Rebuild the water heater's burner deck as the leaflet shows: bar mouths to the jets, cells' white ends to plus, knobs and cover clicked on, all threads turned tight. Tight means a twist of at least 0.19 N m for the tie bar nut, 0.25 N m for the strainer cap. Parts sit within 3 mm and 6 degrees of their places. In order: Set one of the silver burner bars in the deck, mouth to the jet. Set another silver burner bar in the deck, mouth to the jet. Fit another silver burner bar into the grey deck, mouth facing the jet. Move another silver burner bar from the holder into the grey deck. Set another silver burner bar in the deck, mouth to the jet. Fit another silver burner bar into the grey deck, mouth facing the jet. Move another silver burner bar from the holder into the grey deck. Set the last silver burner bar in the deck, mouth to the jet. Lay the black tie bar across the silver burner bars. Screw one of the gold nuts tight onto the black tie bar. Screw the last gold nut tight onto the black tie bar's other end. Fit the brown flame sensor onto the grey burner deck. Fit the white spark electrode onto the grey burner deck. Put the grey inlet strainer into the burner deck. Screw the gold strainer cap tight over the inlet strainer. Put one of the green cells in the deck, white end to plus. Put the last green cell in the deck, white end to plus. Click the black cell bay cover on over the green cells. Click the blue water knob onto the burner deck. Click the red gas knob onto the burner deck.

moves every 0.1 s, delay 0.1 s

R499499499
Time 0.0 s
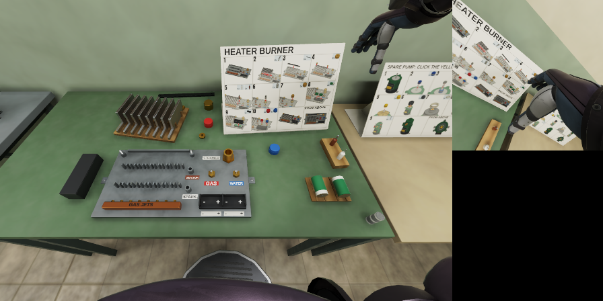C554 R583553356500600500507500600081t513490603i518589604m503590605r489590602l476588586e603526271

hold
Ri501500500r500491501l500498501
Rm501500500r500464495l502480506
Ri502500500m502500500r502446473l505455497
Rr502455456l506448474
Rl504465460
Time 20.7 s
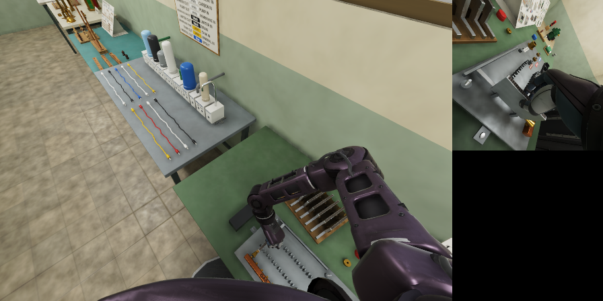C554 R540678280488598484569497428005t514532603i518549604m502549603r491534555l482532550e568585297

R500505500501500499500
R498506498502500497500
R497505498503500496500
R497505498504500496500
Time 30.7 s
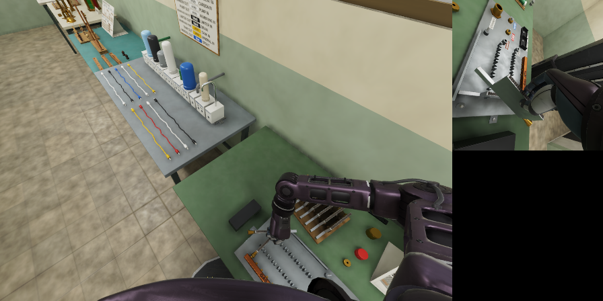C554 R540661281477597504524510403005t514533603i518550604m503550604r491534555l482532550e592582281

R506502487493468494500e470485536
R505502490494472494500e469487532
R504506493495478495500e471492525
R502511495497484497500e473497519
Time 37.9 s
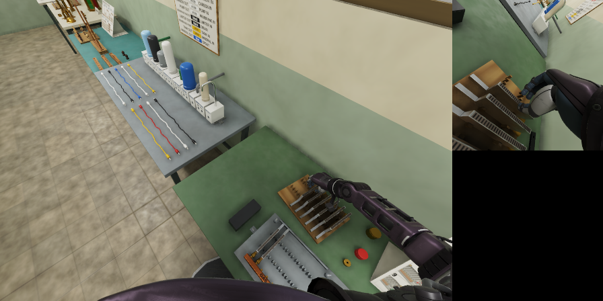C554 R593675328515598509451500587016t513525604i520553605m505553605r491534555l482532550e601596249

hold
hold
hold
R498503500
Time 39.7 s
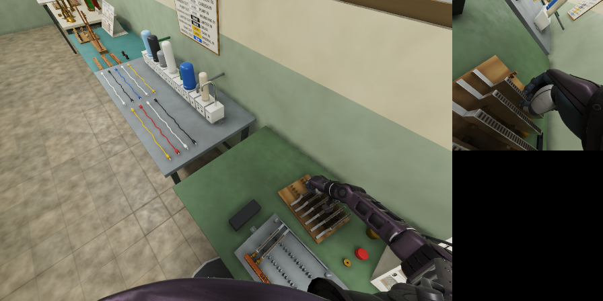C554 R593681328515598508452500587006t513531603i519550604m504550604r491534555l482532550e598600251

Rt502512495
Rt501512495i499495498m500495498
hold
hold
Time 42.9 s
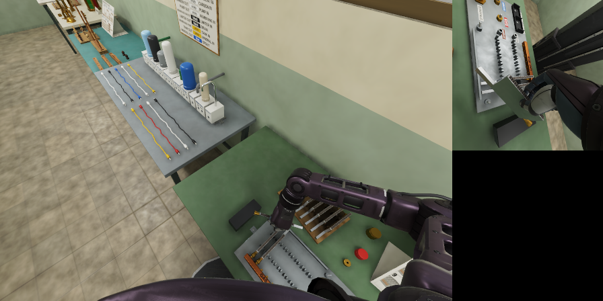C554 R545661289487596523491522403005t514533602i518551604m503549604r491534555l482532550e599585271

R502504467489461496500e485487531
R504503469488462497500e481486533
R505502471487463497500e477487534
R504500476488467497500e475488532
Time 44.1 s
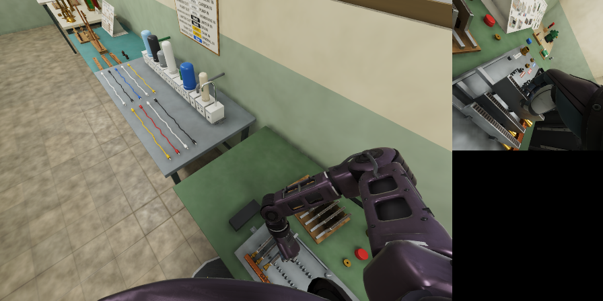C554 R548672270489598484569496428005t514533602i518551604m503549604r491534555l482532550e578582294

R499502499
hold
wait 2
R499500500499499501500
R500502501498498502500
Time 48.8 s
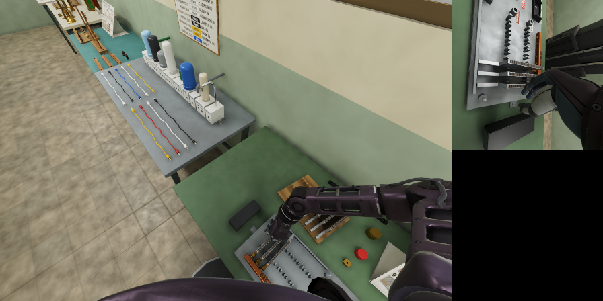C554 R542674292474586543474536411016t513525605i520553605m505554605r491534555l482532550e599582273

R504517523509539513500
R506517520507539512500
R509515518505540512500
R511512516503540513500
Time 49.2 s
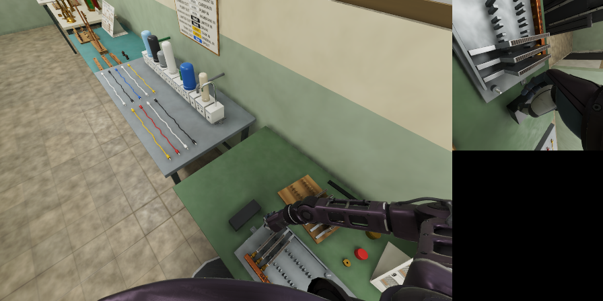C554 R545680301488578561428536440016t513525605i520553605m505554605r491534555l482532550e601587265

R514509515502539514500
R516505515501539515500
R518501517500538515500
R523498519499539516500
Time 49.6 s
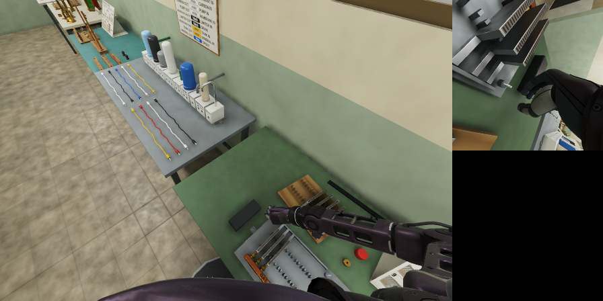C554 R551682308506577563403520485016t513525605i520553605m505554605r491534555l482532550e602594253

R528494522498539517500
R533492524497539517500
R539489527495538517500
R544489526494538516500
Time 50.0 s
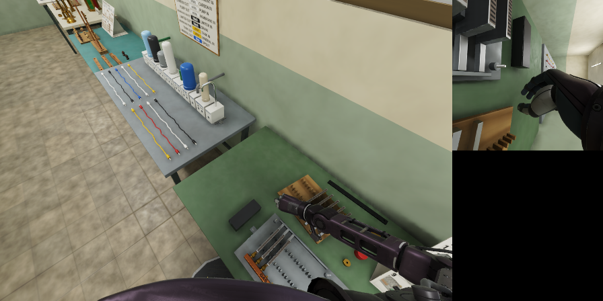C554 R564679317518583553406499533016t513525605i520553605m505554605r491534555l482532550e601598244

R551489525491538515500
R554491518488536513500e493511486
R552492511485531511500e499502496
R545496502483525511500e502497503
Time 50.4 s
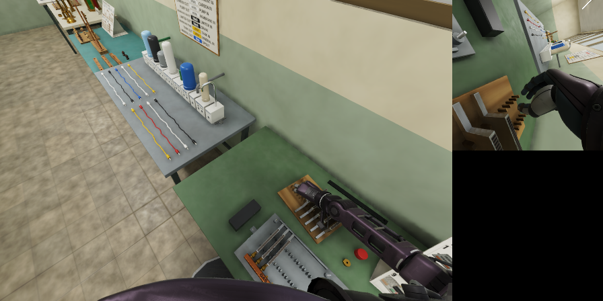C554 R584676323522593531432492573016t513525605i520553605m505554605r491534555l482532550e600601239

R536498498484519509500e505492507
R527499496487514508500
R517501497492510505500
R510503498495506502500
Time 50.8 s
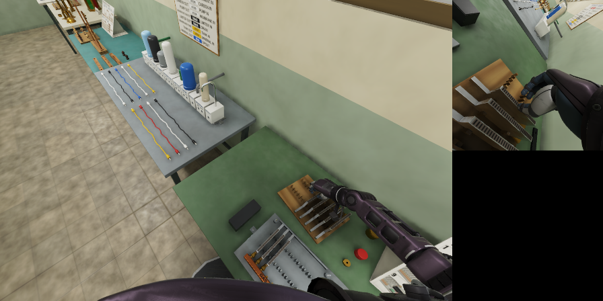C554 R596676322515598510450499586016t513525605i520553605m505554605r491534555l482532550e601598242

hold
R500501499499500500500
hold
hold
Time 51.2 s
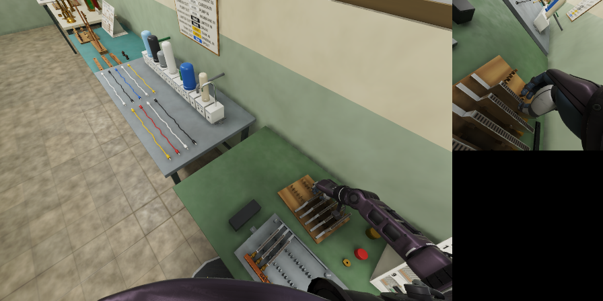C554 R597676321514599508451500587016t513525605i520553605m505554605r491534555l482532550e601598242

hold
R499505500
R499511501500500499500
R499513501
R499511501501500499500
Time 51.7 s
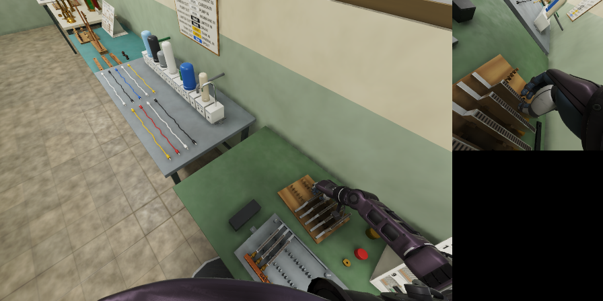C554 R597679322515599508451501587016t513525605i520553605m505554605r491534555l482532550e599600243

R499506500
hold
hold
Rt500504500i498498500m499497500
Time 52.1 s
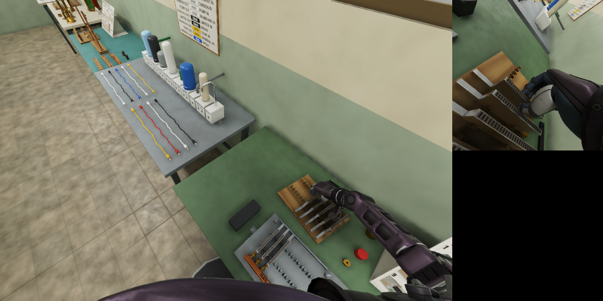C554 R597681322515598509451500587016t513525605i520553605m505554605r491534555l482532550e598602244

Rt501512497i498495499m499495498
Rm499495498
Rt502512496i499495498m499495497
Rt502512495i500495498m499495497
hold
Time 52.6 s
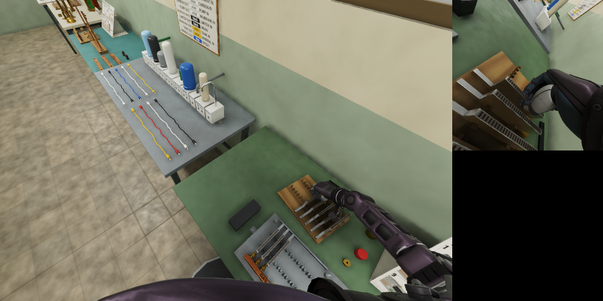C554 R597681322515598508451500587005t513533603i518550604m503550603r491534555l482532550e598602244

hold
hold
Rm501495498
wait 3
R499493500
R499485500
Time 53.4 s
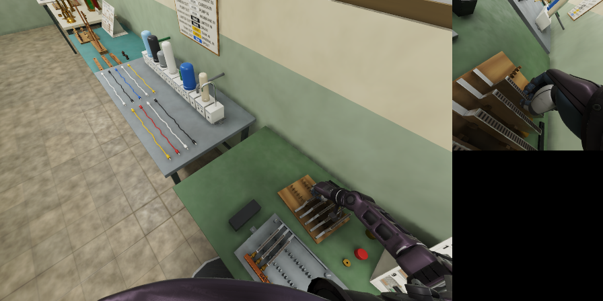C554 R597681322515598508451500587005t514533603i519550604m503550603r491534555l482532550e598601243

R499471500
R498461499
R495459499500497500500
R489466498499493499500
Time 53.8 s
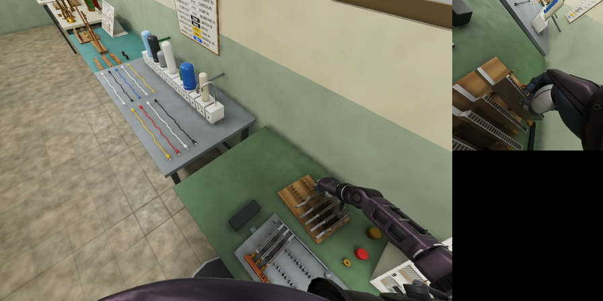C554 R597668322516598509450500587005t514533603i519551604m503550603r491534555l482532550e604594240

R478480497499485498500
R468491495499476497500
R458497491499467495500
R452495486499462494500
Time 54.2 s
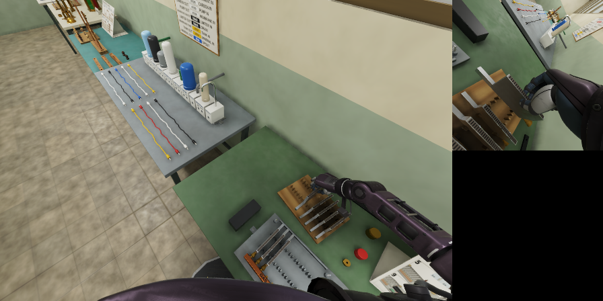C554 R586663320517598512428504570005t514533603i519551604m503550603r491534555l482532550e606591241

R450491476498460495500
R454489465496461496500
R457489457494462499500
R458491454494462501500
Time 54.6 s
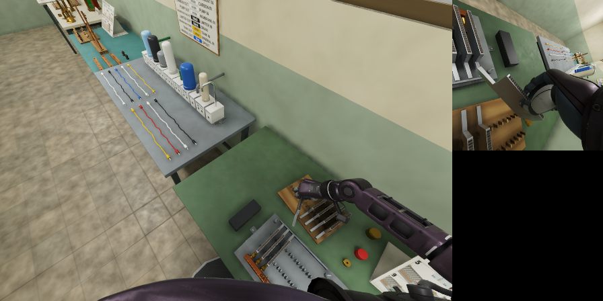C554 R569660309515597517404511525005t514533603i519551604m503550603r491534555l482532550e608588242

R459494459496461502500
R461498466498459502500
R465500473499458502500
R469501476500457502500
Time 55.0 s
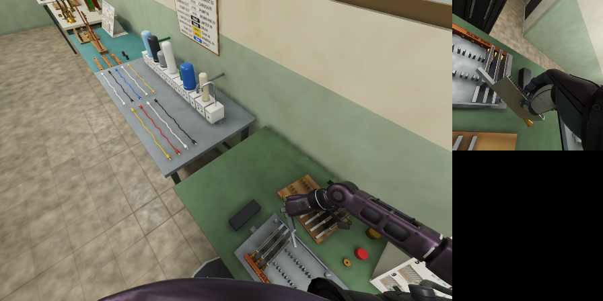C554 R554659295504598519404509473005t514533603i519551604m503550603r491534555l482532550e606590244

R474501476500457502500
R478502476501457502500e491509517
R483503477501459502500e494501522
R487503477500459502500e496495526
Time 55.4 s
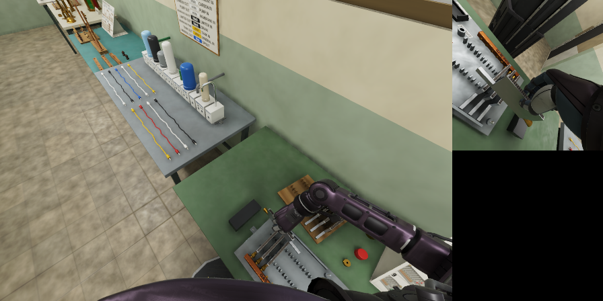C554 R545659286490598519433508426005t514533603i519551604m503550603r491534555l482532550e603593250

R491503478499461502500e496491528
R494503479499462501500e496491528
R498503479499463501500e495490528
R501503479499463500500e494490528
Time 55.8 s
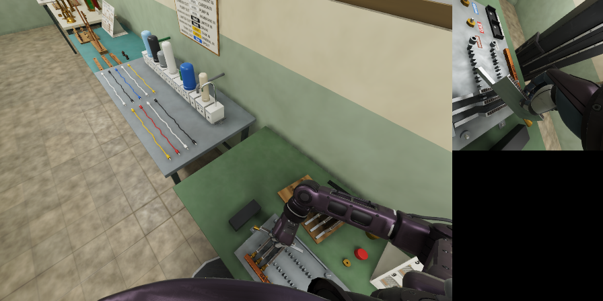C554 R543661277481598511478506403005t514533603i519551604m503550603r491534555l482532550e601590261

R504503481498463500500e492489529
R506503482497462499500e489489531
R509502483497461498500e487488532
R511502485497462497500e484487533
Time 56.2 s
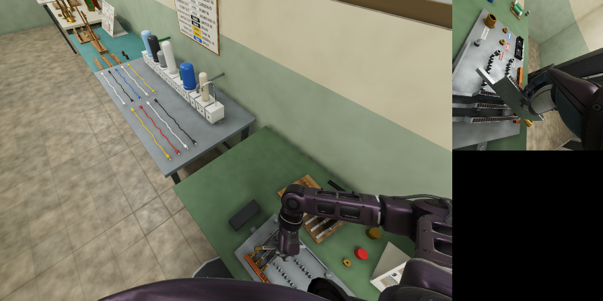C554 R545662270479598498528504404005t514533603i519551604m503550603r491534555l482532550e598586272

R512501488496466497500e483486533
R512501491496471496500e481487531
R509505493497477496500e482492525
R506511495498483497500e482497520
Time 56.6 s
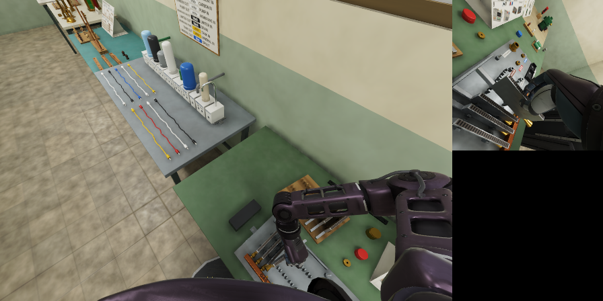C554 R550663266486598486564498423005t514533603i519551604m503550603r491534555l482532550e591582283

R503519497e482502516
R501523499500496499500e483506512
R500520500e488507506
R499514500e493506502
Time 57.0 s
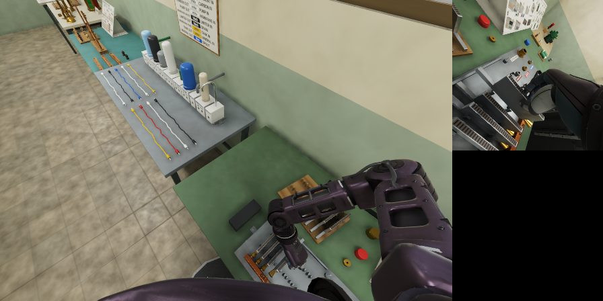C554 R552671265489598484570496429005t514533603i519551604m503550603r491534555l482532550e585583288

hold
hold
hold
R499500500
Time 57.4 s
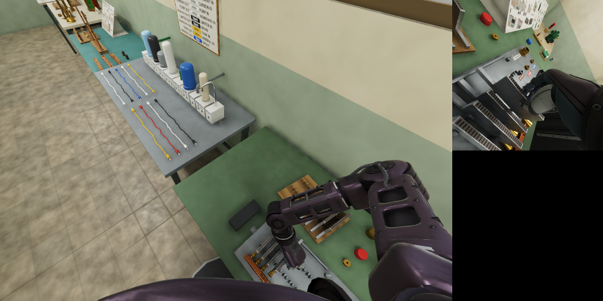C554 R552673265489598484570496429005t514533603i519551604m503550603r491534555l482532550e584584288

R499501500499499501500
R499502500499498502500
R499503500499498502500
R499504499
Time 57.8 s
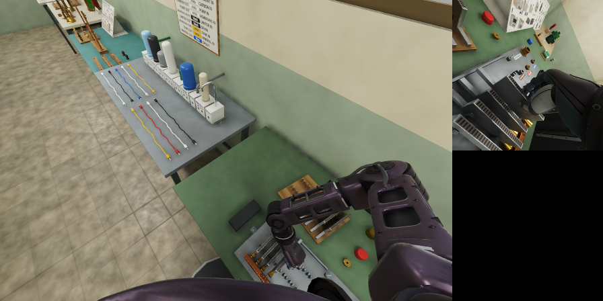C554 R552674265488598483571497430005t514533603i519551604m503550603r491534555l482532550e584585288

R499505499
R499506499
R499506500
R499506500
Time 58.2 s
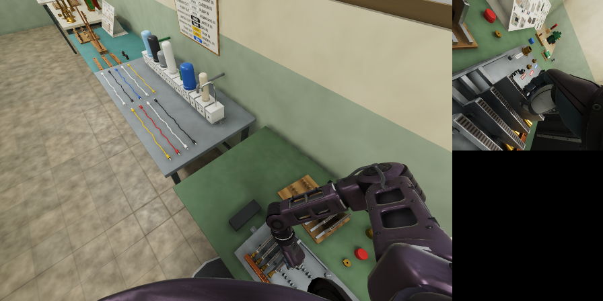C554 R552676265487598483572497430005t514533603i519551604m503550603r491534555l482532550e583586288

R499506500
R499506500
R500505501
R500505501501500499500
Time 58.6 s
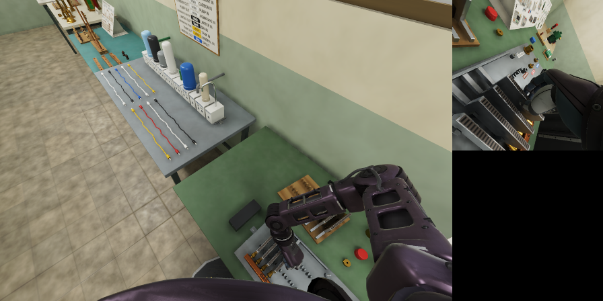C554 R552678265487598483572497430005t514533603i519551604m503550603r491534555l482532550e582588288

R499506499502500497500
R497506498502500496500
R497505497503500496500
R497505498503500497500
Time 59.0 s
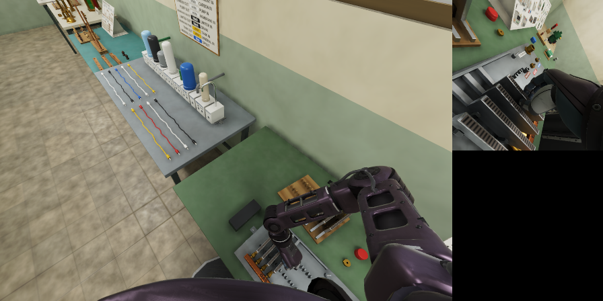C554 R551681265491599485571496430005t514533603i519551604m503550603r491534555l482532550e580590288

hold
R498501499501500499500
hold
hold
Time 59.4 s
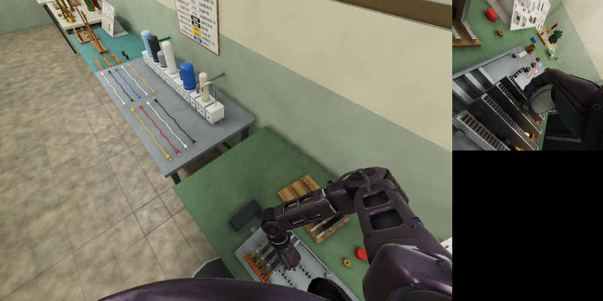C554 R551682265493599487572496430005t514533603i519551604m503549603r491534555l482532550e579591288

hold
Rt500506498i500497499m500498499
Rt500501500i500499500m500499500
Rt500499500i500501500m500501500
hold
R499494500
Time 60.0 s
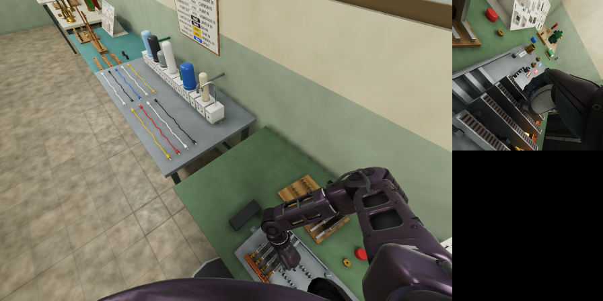C554 R551682265493599487572496430007t515532603i519552605m503551603r491534555l482532550e579591288

R499487501500501500500
R496481504501503502500
R491480509504508504500
R484483518508516508500t499497500i500499500
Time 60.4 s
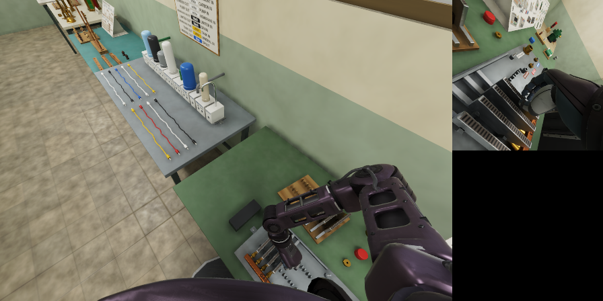C554 R550676266490599490568499427007t515532603i519552604m503551603r491534555l482532550e582587288

R479488527511523512500t499495501i501500500m501501501
R478492535513530515500i501501501m502502502
R480495539515535515500t499496502
R485499539515537515500t499497501m501502501
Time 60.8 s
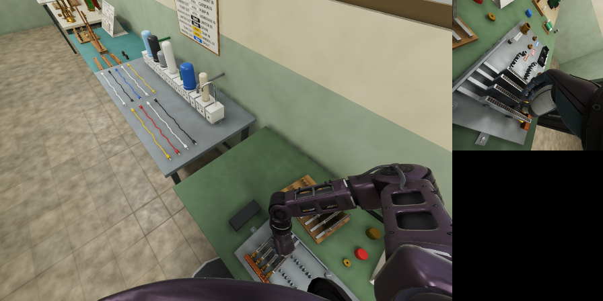C554 R542672279474596512537522409013t514527604i520553605m505552605r491534555l482532550e590582284

R489502536513538515500e521497479
R493506532512539515500
R495508530510540515500
R499511526509540514500
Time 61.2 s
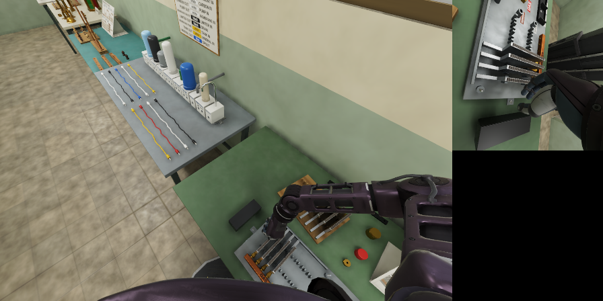C554 R538673293471586542483538409016t513525604i520553605m505554605r491534555l482532550e597583276

R501512523507540514500
R505513519506540514500i500501500
R508513518505540514500
R511512516504541514500
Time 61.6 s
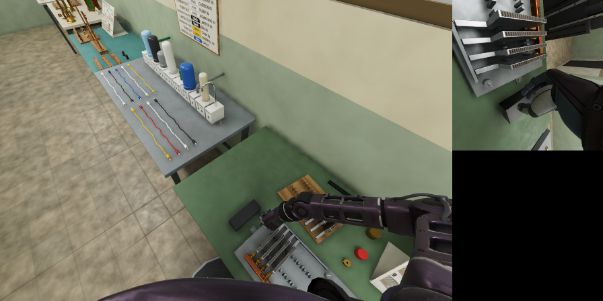C554 R540678302483578561434537435016t513525604i520554605m505554605r491534555l482532550e600587267

R514510514503540515500
R517508511502538515500
R521506510501537514500
R526503510500537514500
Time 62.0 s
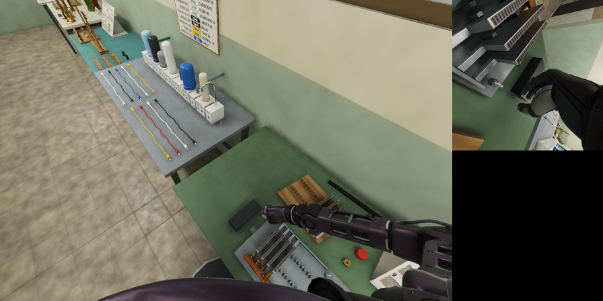C554 R547681308502575566405522477016t513525604i520554605m505554605r491534555l482532550e601594254

R531501510500537515500
R539498512499538516500
R544495513499538517500
R551492514497539517500
